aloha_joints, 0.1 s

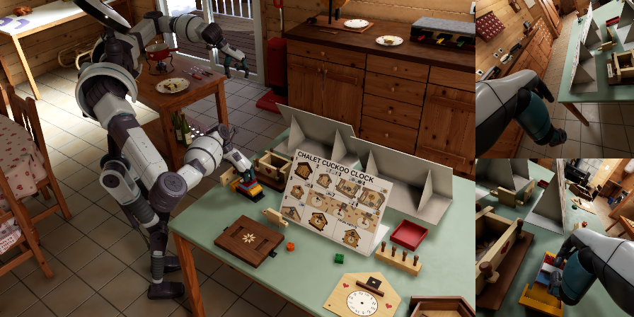R joints 50 53 -69 124 22 -101 123, 535 -238 76, 9 12 -99, 55 -83 -5, 2, tips 25 41 133, 28 72 135, 9 55 81. L joints 100 77 -88 127 67 -61 41, 578 300 351, 0 -1 -100, -97 26 0, 46, tips 21 -12 153, 21 -104 154, 8 -54 93. Torso joints 552. Base. Camera 446 -1797 1295, 3 82 -58, 99 -10 -9
[1.751, 1.341, -1.544, 2.219, 1.176, -1.068, 0.723, 0.39, 0.021, -0.012, 0.153, 0.021, -0.104, 0.154, 0.008, -0.054, 0.093, 0.881, 0.918, -1.205, 2.166, 0.386, -1.766, 2.145, 0.02, 0.025, 0.041, 0.133, 0.028, 0.072, 0.135, 0.009, 0.055, 0.081, 0.552, 0.000, 0.000, 0.000]

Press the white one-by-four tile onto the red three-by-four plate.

[1.751, 1.341, -1.544, 2.219, 1.176, -1.068, 0.723, 0.39, 0.021, -0.013, 0.153, 0.021, -0.104, 0.154, 0.008, -0.054, 0.093, 0.880, 0.918, -1.205, 2.165, 0.385, -1.764, 2.145, 0.00, 0.024, 0.043, 0.132, 0.027, 0.070, 0.134, 0.009, 0.055, 0.081, 0.552, 0.000, 0.000, 0.000]
